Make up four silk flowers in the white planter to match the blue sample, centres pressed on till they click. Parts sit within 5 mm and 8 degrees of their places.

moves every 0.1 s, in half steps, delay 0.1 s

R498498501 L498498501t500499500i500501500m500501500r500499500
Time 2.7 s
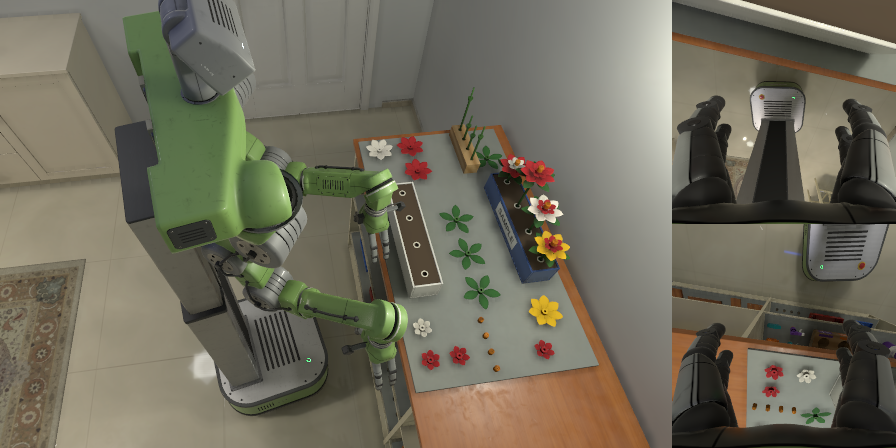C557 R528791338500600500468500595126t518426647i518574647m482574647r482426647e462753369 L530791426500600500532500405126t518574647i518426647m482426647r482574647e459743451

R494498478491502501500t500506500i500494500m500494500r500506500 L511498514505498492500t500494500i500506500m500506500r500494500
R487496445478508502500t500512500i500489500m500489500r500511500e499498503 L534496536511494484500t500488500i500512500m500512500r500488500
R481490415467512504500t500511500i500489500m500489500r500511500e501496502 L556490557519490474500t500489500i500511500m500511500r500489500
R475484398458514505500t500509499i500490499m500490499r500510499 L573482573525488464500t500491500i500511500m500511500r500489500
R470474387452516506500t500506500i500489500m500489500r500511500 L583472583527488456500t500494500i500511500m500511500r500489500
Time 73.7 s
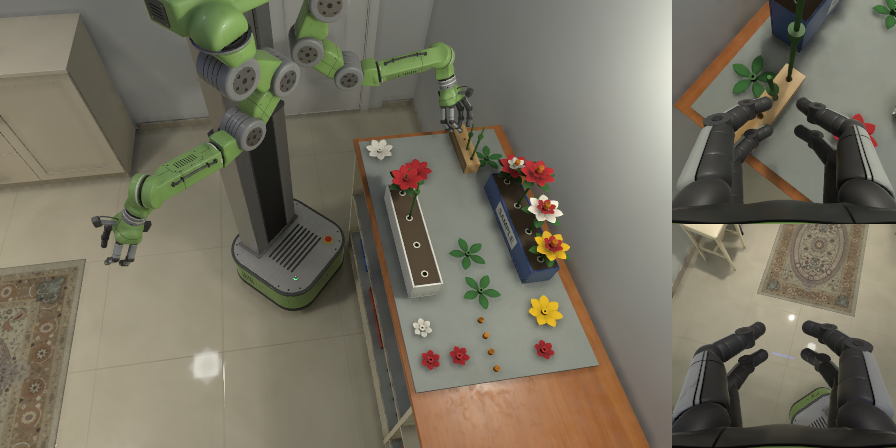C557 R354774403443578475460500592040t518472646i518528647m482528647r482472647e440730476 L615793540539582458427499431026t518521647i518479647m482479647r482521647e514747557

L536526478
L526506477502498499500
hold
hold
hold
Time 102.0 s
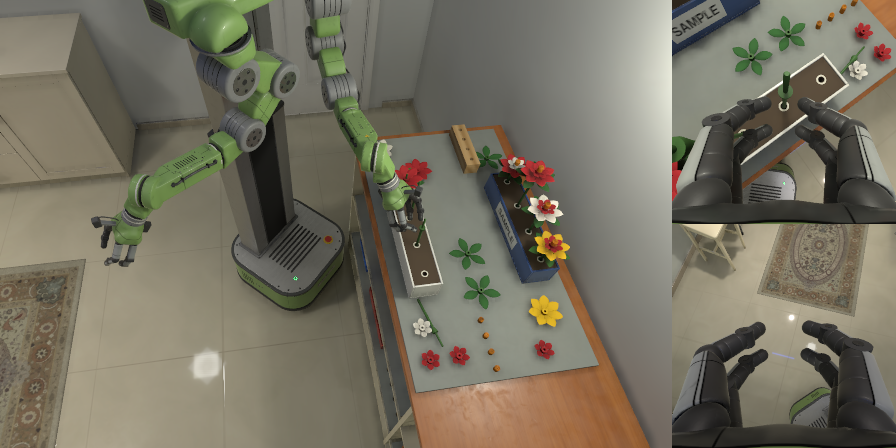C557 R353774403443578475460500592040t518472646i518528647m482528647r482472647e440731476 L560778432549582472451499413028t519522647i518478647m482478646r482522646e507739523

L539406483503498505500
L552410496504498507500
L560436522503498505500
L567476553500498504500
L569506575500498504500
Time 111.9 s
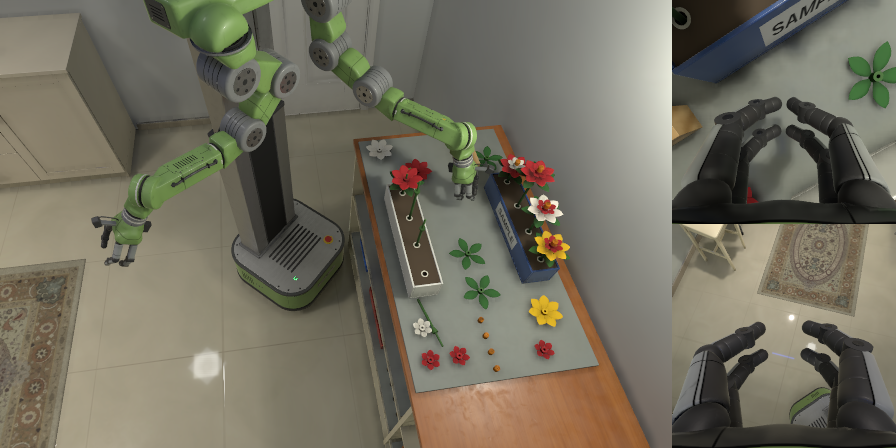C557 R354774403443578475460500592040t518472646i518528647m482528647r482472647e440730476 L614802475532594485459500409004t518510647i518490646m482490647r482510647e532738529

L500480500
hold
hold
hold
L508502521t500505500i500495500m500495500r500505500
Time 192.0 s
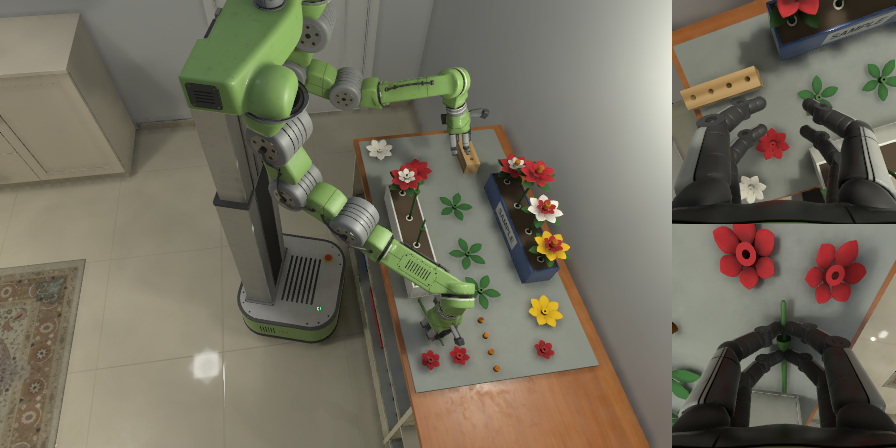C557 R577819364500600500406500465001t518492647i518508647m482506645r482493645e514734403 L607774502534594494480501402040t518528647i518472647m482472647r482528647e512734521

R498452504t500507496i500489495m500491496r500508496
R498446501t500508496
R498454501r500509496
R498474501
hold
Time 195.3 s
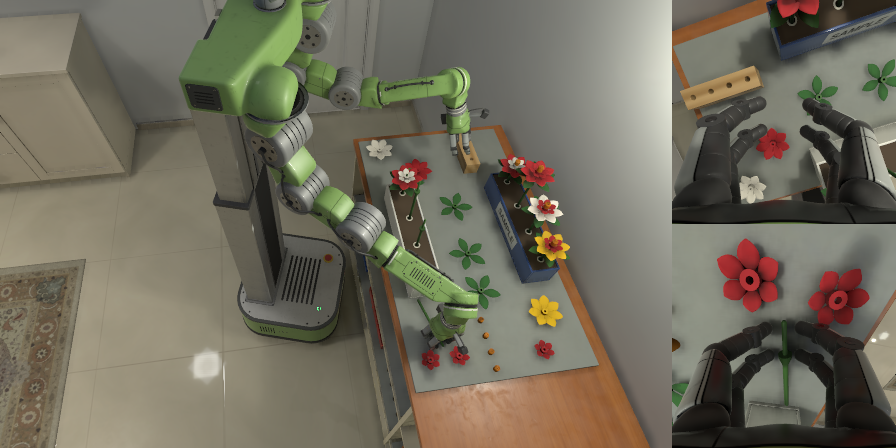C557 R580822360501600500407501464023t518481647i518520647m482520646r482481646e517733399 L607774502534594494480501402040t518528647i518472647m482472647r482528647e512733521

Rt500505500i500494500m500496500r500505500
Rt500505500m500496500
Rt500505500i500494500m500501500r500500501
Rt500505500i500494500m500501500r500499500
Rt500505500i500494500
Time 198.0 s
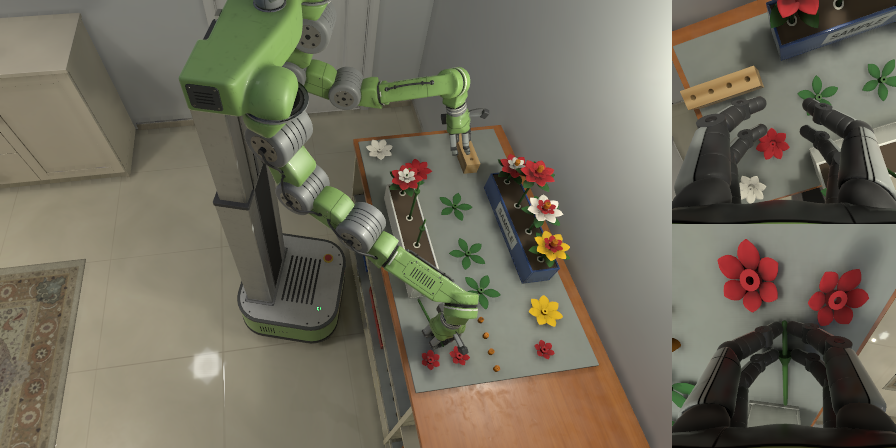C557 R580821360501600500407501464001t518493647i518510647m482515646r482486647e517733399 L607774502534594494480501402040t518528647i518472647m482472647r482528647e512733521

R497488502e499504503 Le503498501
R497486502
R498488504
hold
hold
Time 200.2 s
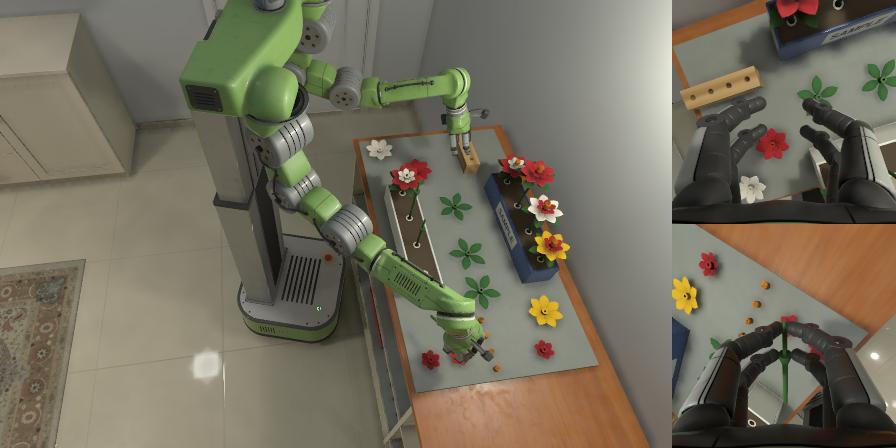C557 R588790342534594499427526437001t518493646i518510647m482515646r482486647e508730395 L607774502534594494480501402040t518528647i518472647m482472647r482528647e511733521

R502474541494474471500
R501476548494476471500
R500482547495476473500
R500484542497474472500
R500484542496474470500
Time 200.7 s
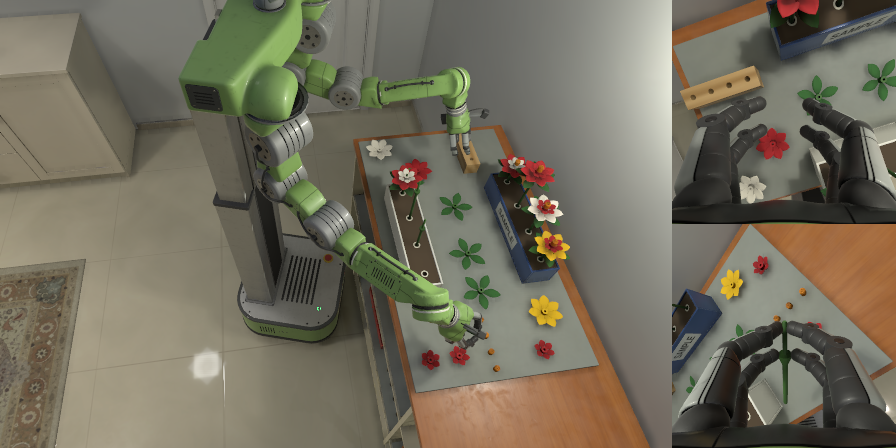C557 R590783352559580505454538420001t518493646i518510647m482515646r482486647e497737403 L606774502534594494480501402040t518528647i518472647m482472647r482528647e512733521

R499486545494474471500
R499484548495474473500
R498484546497474472500
R499486545497474472500
R499484548494474471500
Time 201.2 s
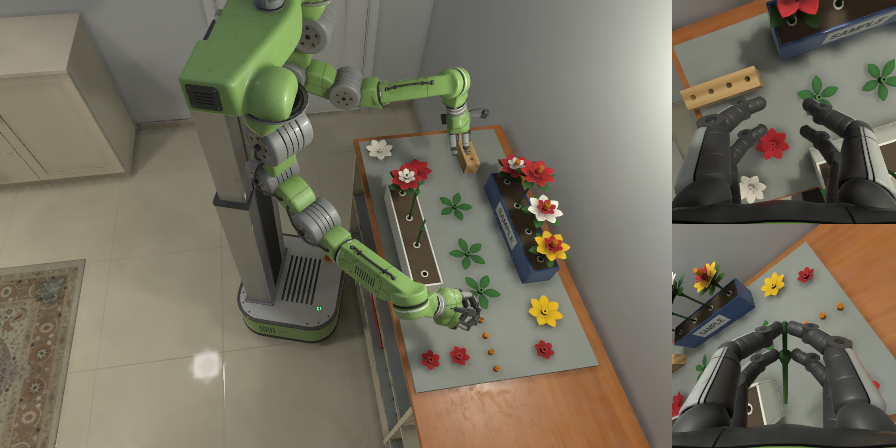C557 R591778364575563517485542410001t518493646i518510647m482515646r482486647e490742409 L606774502534594494480501402040t518528647i518472647m482472647r482528647e512733521

R497480553494474471500
R495478557497474472500
R493476561497474472500
R489474563496474470500
R489468563494474471500
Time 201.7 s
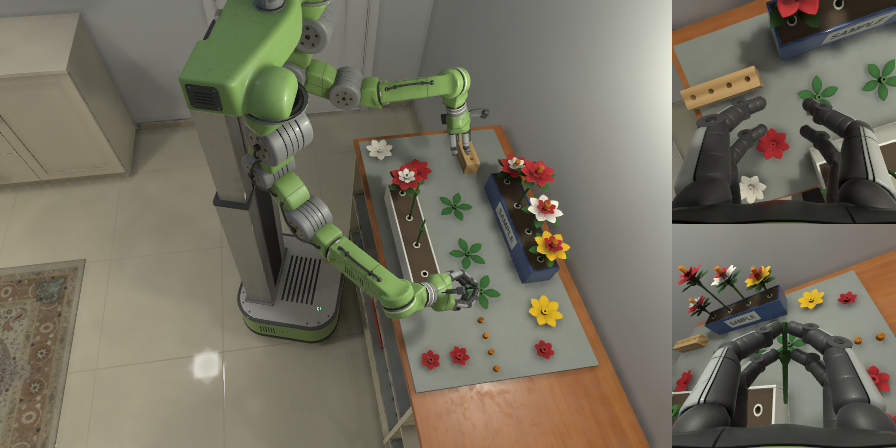C557 R591773378584544533517537409001t518493646i518510647m482515646r482486647e485746414 L607774502534594494480501402040t518528647i518472647m482472647r482528647e512733521

R488464561495474473500
R484462559497474472500
R481464556497474472500
R477468551494472471500
R467482541494472471500
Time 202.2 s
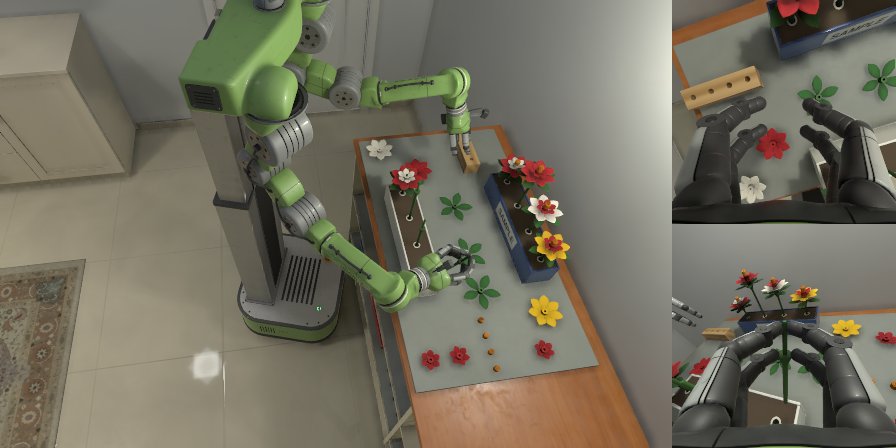C557 R587763395583524550545523414001t518493646i518510647m482515646r482486647e481749418 L607774502534594494480501402040t518528647i518472647m482472647r482528647e512733521

R453502531497474472500
R444520520498474473500
R442534509496476474500
R450540503495480480500
R465538500498488489500i500492497m500493498r500509497
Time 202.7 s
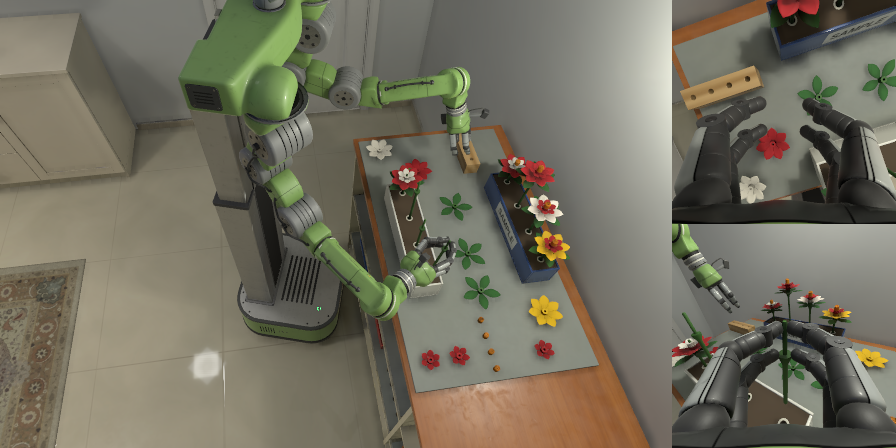C557 R575764402574507567567505426001t518493646i518510647m482515646r482486647e479751418 L606774502534594493480500402040t518528647i518472647m482472647r482528647e512733521

R479526501500494496500
R491512501
hold
hold
hold
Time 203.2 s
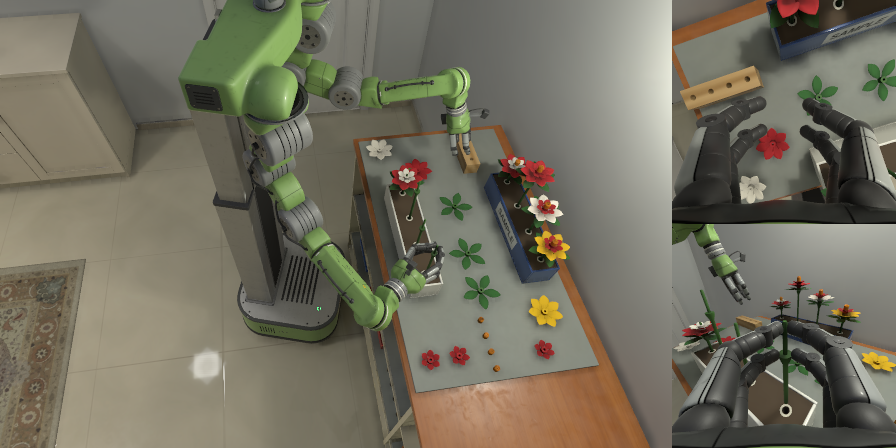C557 R570770402570504571571500430001t518493646i518510647m482516647r482487647e479753417 L607774502534594494480501402040t518528647i518472647m482472647r482528647e512733521

R497500502497500502500
R494500501493500504500
R494502501493500504500
R494504501495500503500
R497504502497500502500
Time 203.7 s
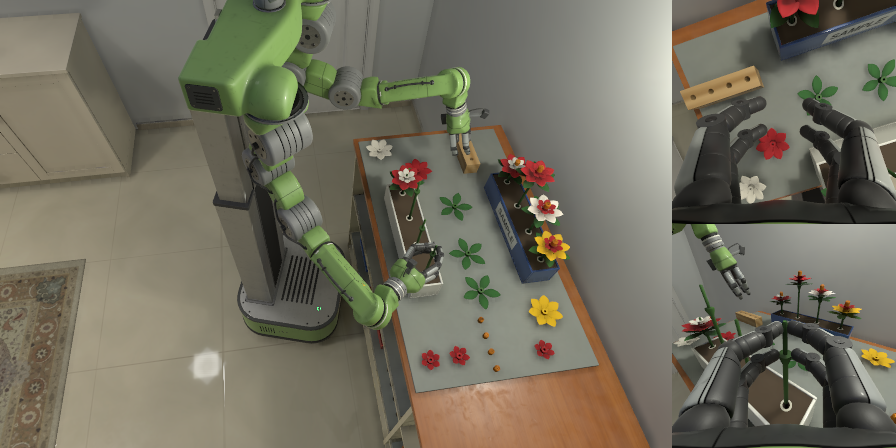C557 R570771402570508571571499430001t518493646i518510647m482516647r482487647e479752418 L606774502534594494480501402040t518528647i518472647m482472647r482528647e512733521

R498500501
hold
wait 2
R498502501
R499504503
R499506503
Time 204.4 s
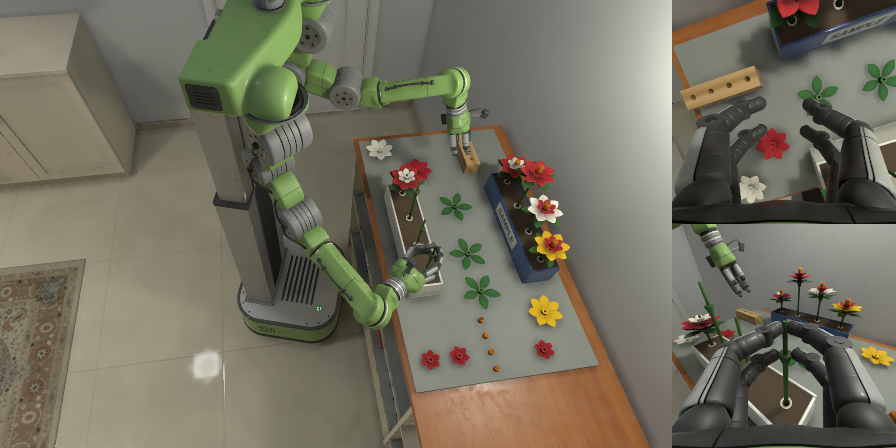C557 R570771402570510571571499430001t518493646i518510647m482516647r482487647e479752418 L607774502534594494480501402040t518528647i518472647m482472647r482528647e512733521

R498508501
R498510501
R498510501
R498510501
R497510502
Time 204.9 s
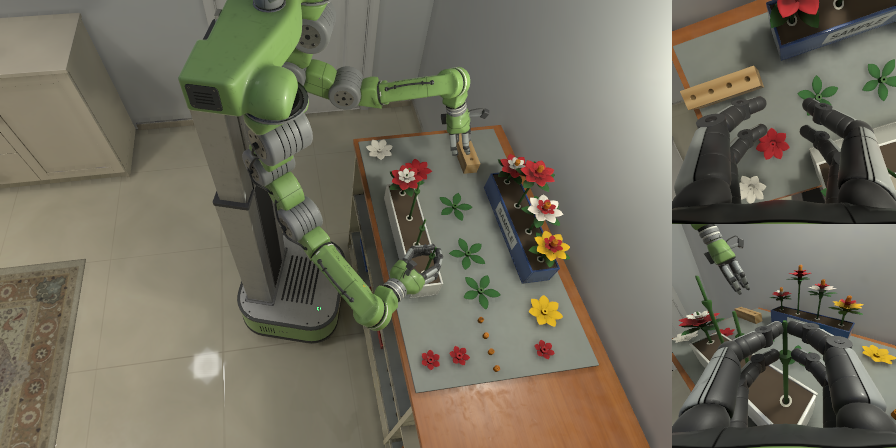C557 R570774402570509571571499430001t518493646i518510647m482516647r482487647e479753417 L607774502534594494480501402040t518528647i518472647m482472647r482528647e512733521

R497510502
R498510501
R500510500
R498510501
R497510502
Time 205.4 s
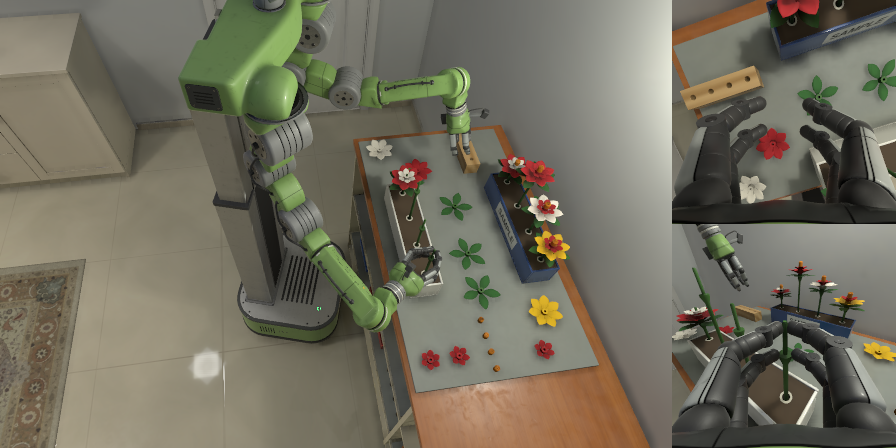C557 R570777403570509571571499430001t518493646i518510647m482516647r482487647e480754417 L606774502534594494480501402040t518528647i518472647m482472647r482528647e512733521

R498510501
R498510501
R498510501
R497510499
R497510499
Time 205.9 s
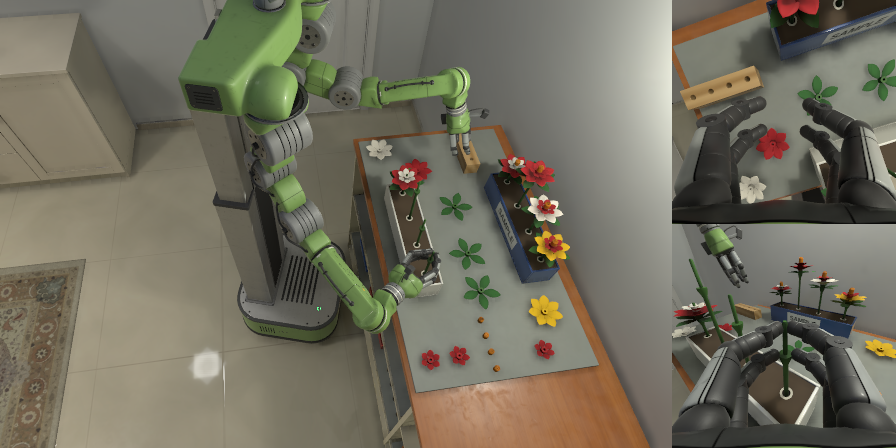C557 R570780403570509571571499430001t518493646i518510647m482516647r482487647e480754417 L607774502534594494480501402040t518528647i518472647m482472647r482528647e512733521

R498510501
R498510501
R498510501m500491497
R498510501
R497510502
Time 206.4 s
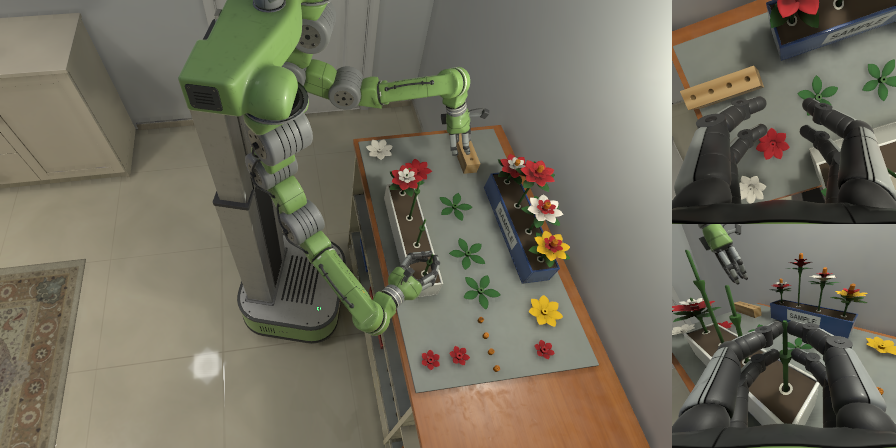C557 R570783402570509571571499430001t518493646i518510647m482516647r482487647e480755416 L607774502534594494480501402040t518528647i518472647m482472647r482528647e512733521

R497510502
R498510501
R498510501
R498510501
R498506501
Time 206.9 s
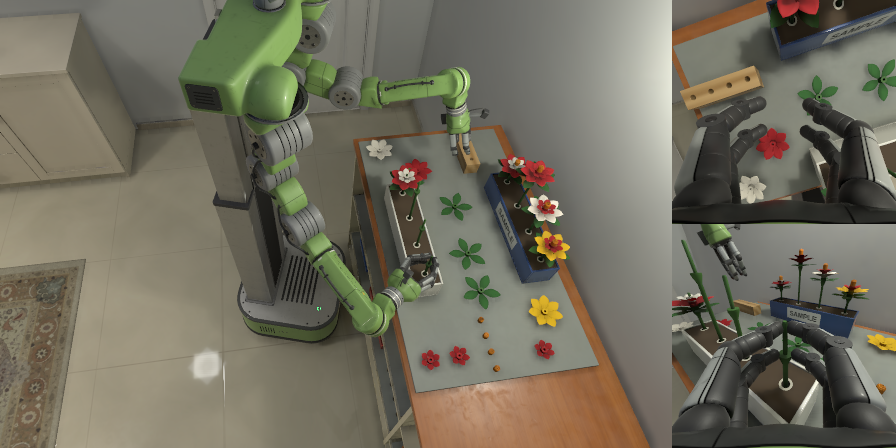C557 R570786402570509571571499430001t518493646i518510647m482516647r482487647e481755415 L607774502534594494480501402040t518528647i518472647m482472647r482528647e512733521

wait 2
Rt500504498i500493497m500493497r500506497
Rt500502499i500497499m500497499r500502499
R498500501t500499500i500501500m500501500r500499500
Rt500499500r500499500
Rt500498500i500502500m500502500r500498500
Rt500498500i500502500m500502500r500498500
Rt500494500i500506500m500505500r500495500
Rt500488500i500511500m500510500r500490500
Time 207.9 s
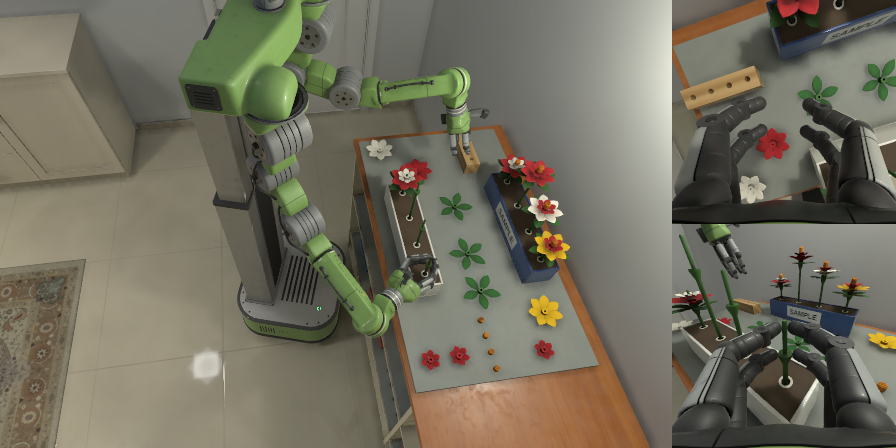C557 R570787402570509571571499430006t518490647i518512647m482518647r482484647e481756415 L606774502534594494480501402040t518528647i518472647m482472647r482528647e512733521

Rt500489500m500508500r500493500
Rm500503500r500497500
Rt500497500m500499500
Rm500497500
hold
hold
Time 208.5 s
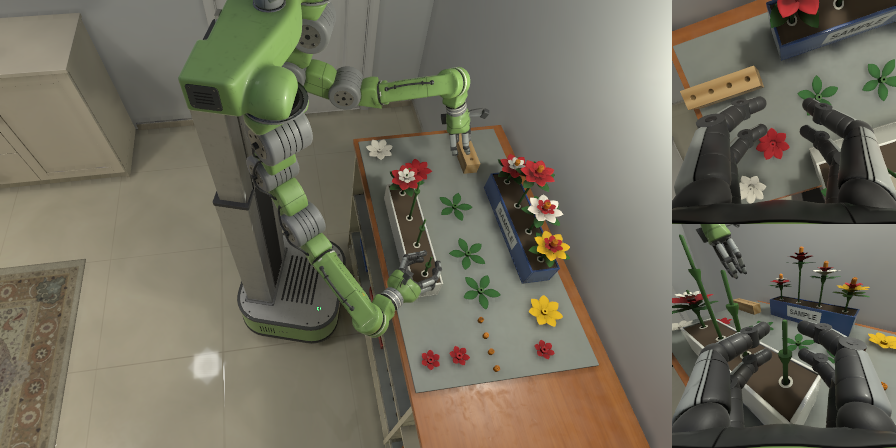C557 R570787402570510571571499430030t518477647i518523647m482524647r482477647e481756415 L607774502534594494480501402040t518528647i518472647m482472647r482528647e512733521

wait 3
R494500499
R485500488
R479500473
R487498459497506507500
R499498449495512515500
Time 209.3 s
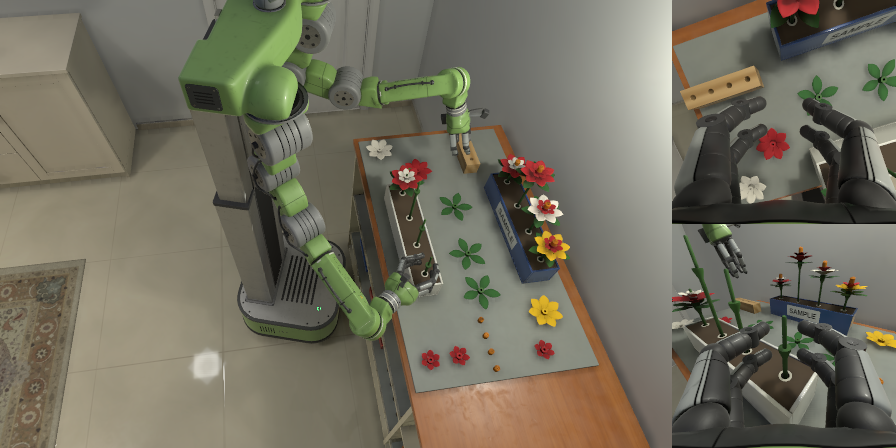C557 R568787400570510571571499430030t518477647i518523647m482523647r482477647e481755414 L607774502534594493480501402040t518528647i518472647m482472647r482528647e512733521

R518496442493518519500
R534498441490522522500
R543500443490524525500
R546502448490526525500
R550506455487526524500
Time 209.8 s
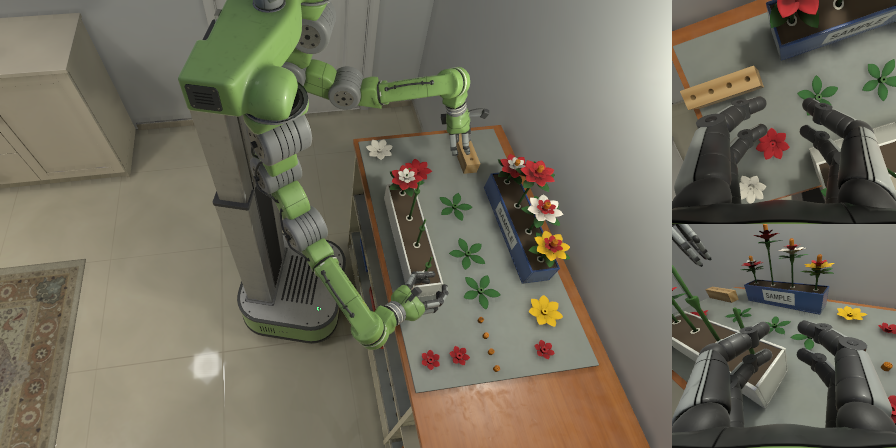C557 R572788386576524560561505421030t518477647i518523647m482523647r482477647e483753410 L606774502534594494480501402040t518528647i518472647m482472647r482528647e512733521

R552514466487526524500
R554520477490526525500
R554522485490526525500
R557528493487526524500
R560532498487526524500
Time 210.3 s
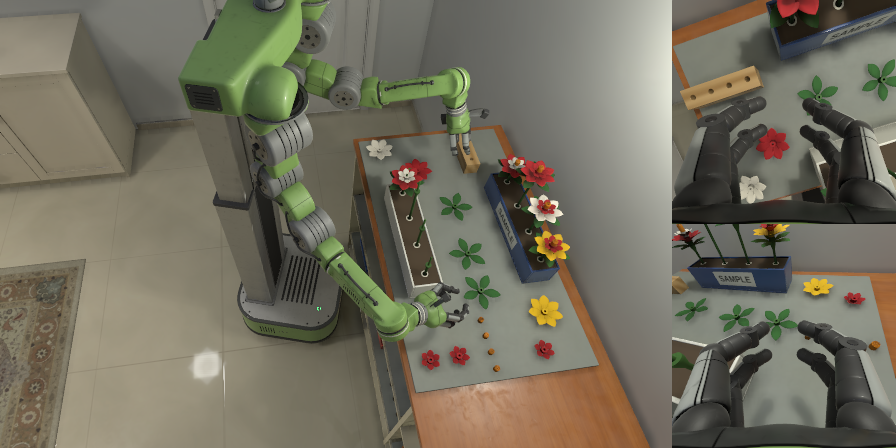C557 R588793374579549537538509408030t518477647i518523647m482523647r482477647e488752409 L606774502534594494480501402040t518528647i518472647m482472647r482528647e512733521

R563536504490526525500
R564538505490524525500
R564538505487524524500
R562536506487526524500
R552534508489524523500
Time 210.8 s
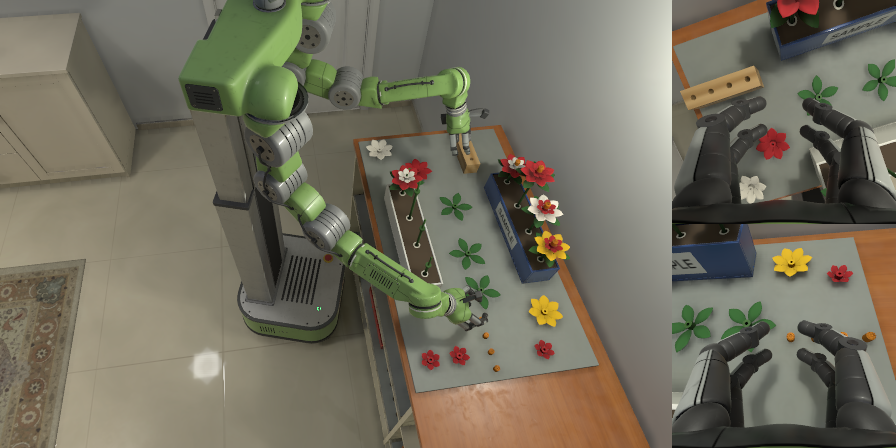C557 R603803373572567517518506402030t518477647i518523647m482523647r482477647e498749409 L607774502534594494480501402040t518528647i518472647m482472647r482528647e512733521

R539528506491520520500
R528528507493512511500
R519528505
R507518503
R501504502
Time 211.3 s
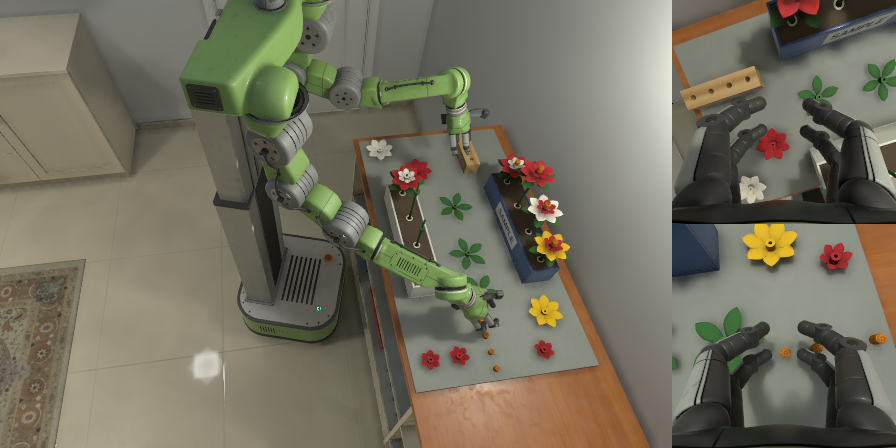C557 R615812374562579501501500400030t518477647i518523647m482523647r482477647e509746408 L607774502534594494480501402040t518528647i518472647m482472647r482528647e511733521

hold
hold
R498510501t500503500i500497499m500497500r500503500
R497522499t500503499i500494498m500495499r500505499
R497522499t500502500i500498500m500498500r500502500
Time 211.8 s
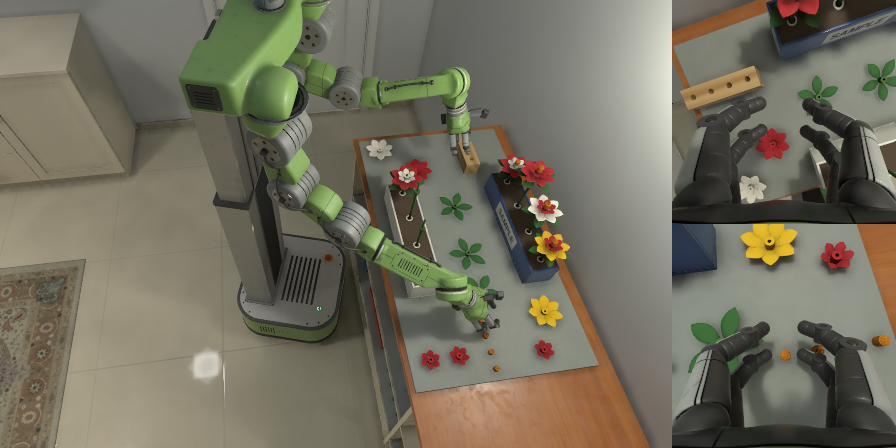C557 R616814374562579501501500400029t518478647i518523647m482523647r482477647e510746408 L606774502534594494480501402040t518528647i518472647m482472647r482528647e511733521

R498512501
R498506501
hold
R497498502
hold
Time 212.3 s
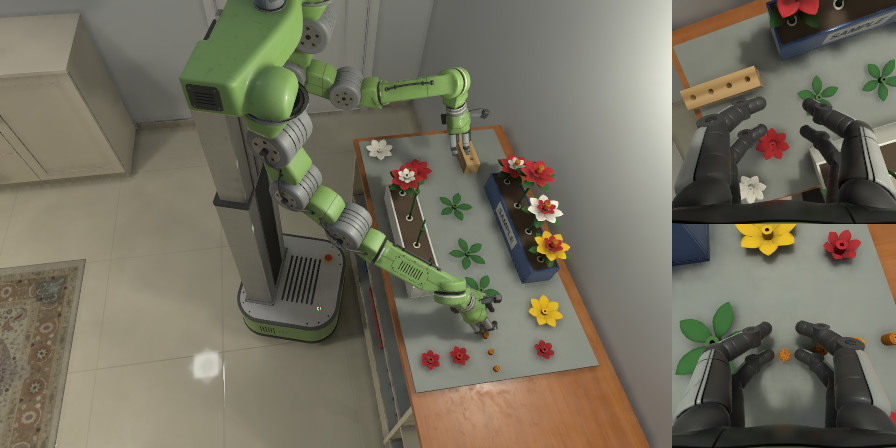C557 R616818373562579501501500400025t518480647i518521647m482520647r482480647e511746407 L607774502534594494480501402040t518528647i518472647m482472647r482528647e511733521

Rt500503500i500496500m500497500r500503500
R498500501t500505500i500494500m500495500r500505500
Rt500505500i500494500m500495500r500505500
R498500501t500505500i500494500m500495500r500505500
R498500501t500505500i500494500m500495500r500505500
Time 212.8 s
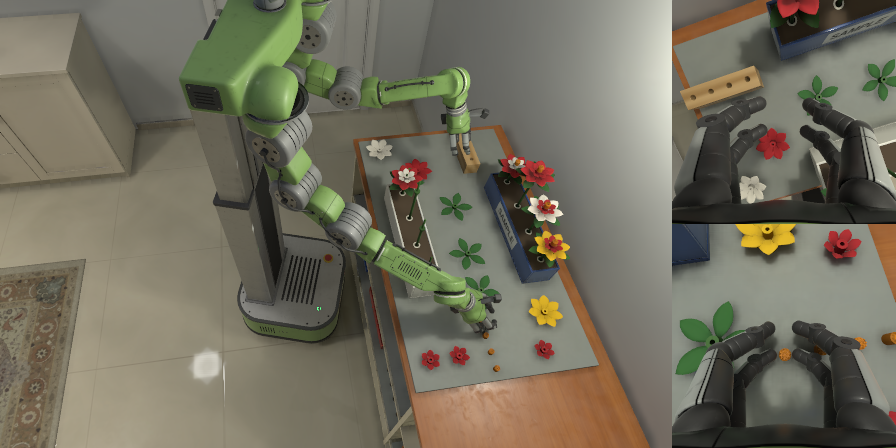C557 R615818374562579501501500400018t518483647i518517647m482517647r482483647e511746407 L607774502534594494480501402040t518528647i518472647m482472647r482528647e512733521

Rt500505500m500495500r500505500
Rt500502499i500496498m500496498r500504498
Rt500503498i500493496m500492496r500508496
Rr500508496
Rm500492497r500508497
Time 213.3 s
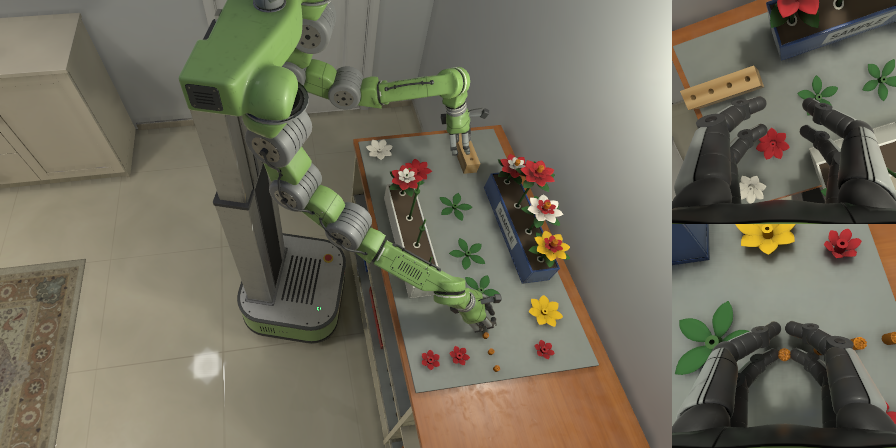C557 R615818374562579501501500400002t518490646i518508645m482514647r482486646e511746407 L606774502534594494480501402040t518528647i518472647m482472647r482528647e512733521

R498494501
R497480502i500499500
R497464502
R492442510
R488426522e477498516
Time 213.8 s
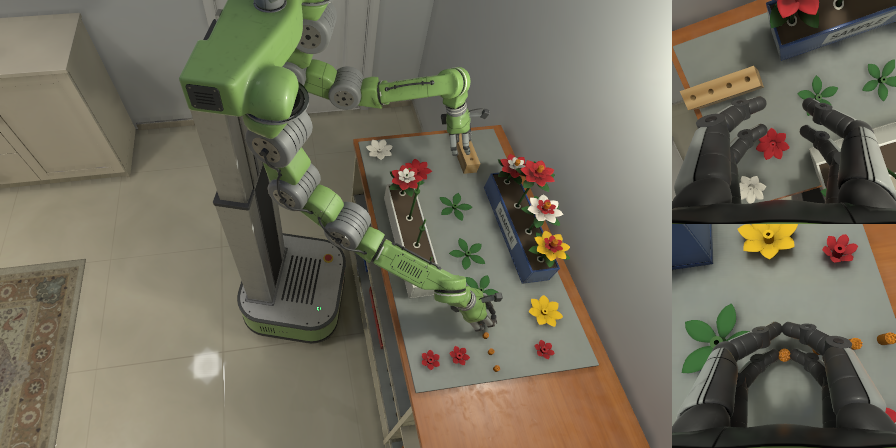C557 R615815374562579501501500400000t518491645i518506644m482514646r482486646e510746408 L607774502534594494480501402040t518528647i518472647m482472647r482528647e512733521

R483428548500498500500e470504528
R478436572500496500500
R477448589501494502500
R478456594501492502500
R479458595500492500500
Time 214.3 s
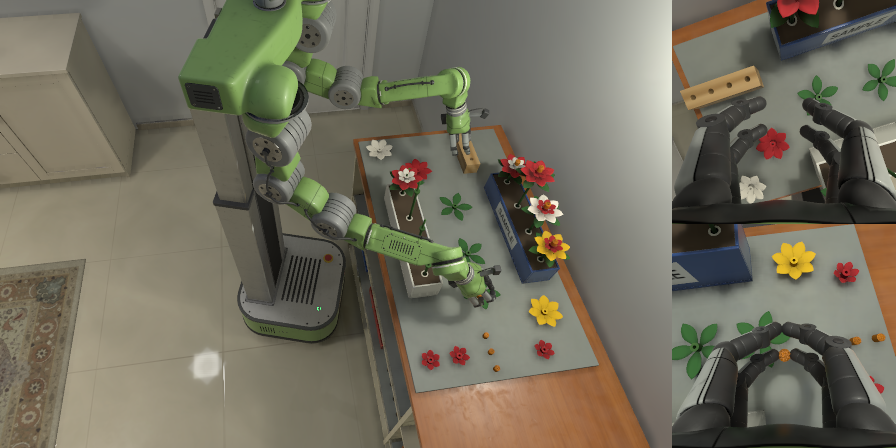C557 R611798388562579502503500400000t518491645i518506644m482514646r482486646e501746416 L606774502534594494480501402040t518528647i518472647m482472647r482528647e511733521

R477458596502494499500
R477458596
R477458596501496502500
R476456595500494500500
R474456596502494499500
